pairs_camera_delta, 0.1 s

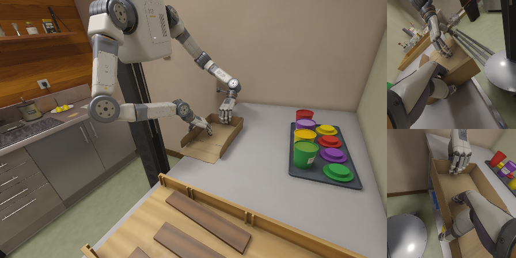R 29 24 970, -2 76 65, 96 -17 23, 96, tips 16 -8 123, 21 105 124, 4 106 126, -12 107 121, -28 104 102. L 187 -49 1067, 5 92 38, 58 -33 74, 3, tips 17 -43 123, 22 -60 127, 4 -62 123, -13 -60 122, -27 -61 109. Base. Camera 512, -13 -87 -48

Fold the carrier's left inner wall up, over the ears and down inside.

R: position x=-4 y=+12 z=+2 rotation rx=-1.2 ry=-1.6 rz=+3.2 grip=-1 thumb thumb_x=-1 thumb_y=+1 thumb_z=+1 index index_x=+0 index_y=+0 index_z=+0 middle middle_x=-5 middle_y=-8 middle_z=+3 ring ring_x=+0 ring_y=+0 ring_z=+0 little little_x=+0 little_y=+0 little_z=+0 | L: position x=+0 y=+2 z=-2 rotation rx=-0.3 ry=-0.4 rz=+0.1 grip=-3 thumb thumb_x=+0 thumb_y=-18 thumb_z=-8 index index_x=-1 index_y=+12 index_z=-4 middle middle_x=+0 middle_y=+2 middle_z=-1 ring ring_x=+0 ring_y=+4 ring_z=-1 little little_x=+0 little_y=+4 little_z=-1 | base forward=+0 left=+0 turn_left=+0.0
